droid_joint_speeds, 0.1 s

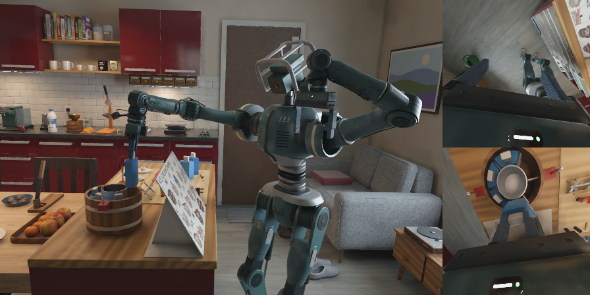R joints 102 16 -91 36 -92 96 57, 655 -226 286, 12 -8 -99, -60 -80 -1, 29. L joints 155 67 -117 108 -56 115 -137, 323 339 424, 0 0 -100, 0 -100 0, 110. Torso joints 478. Base. Camera 1155 917 564, -62 -76 -20, -78 63 3

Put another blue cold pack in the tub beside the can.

[-0.16, 0.11, -0.02, 0.24, -0.03, -0.16, 0.14, 0.86, -0.01, -0.02, 0.00, -0.01, 0.01, -0.01, 0.01, 0.00, -0.001, 0.000, 0.000, 0.00]
